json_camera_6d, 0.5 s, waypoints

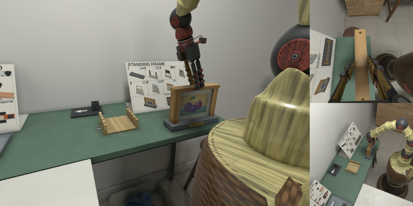R 185 -92 768, 32 82 48, 43 33 -84, 43. Base. Camera 1163, 3 -94 -35
{"arm": {"position": [0.185, -0.092, 0.768], "rotation": [0.842, -0.478, 0.249, 0.434, 0.328, -0.839], "gripper": 0.043}, "base": [0.000, 0.000, 0.000]}

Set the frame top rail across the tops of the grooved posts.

{"arm": {"position": [0.185, -0.091, 0.768], "rotation": [0.843, -0.476, 0.248, 0.434, 0.332, -0.838], "gripper": 0.060}, "base": [0.001, 0.000, 0.000]}
